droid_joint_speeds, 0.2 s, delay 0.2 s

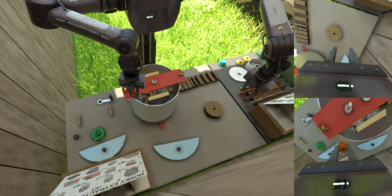R joints 116 51 -120 117 -75 10 1, 430 -222 339, 1 0 -100, 46 89 0, 26. L joints 108 33 -128 65 -71 25 40, 603 314 324, -1 0 -100, 99 16 0, 39. Torso joints 811. Base. Camera 841 -281 945, -50 15 -85, 31 95 -1

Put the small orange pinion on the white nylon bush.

[0.20, -0.53, 0.12, 0.33, 0.21, 0.22, 0.72, 1.00, 0.01, 0.00, 0.00, 0.00, 0.00, 0.00, 0.00, 0.64, -0.003, 0.000, 0.000, 0.00]
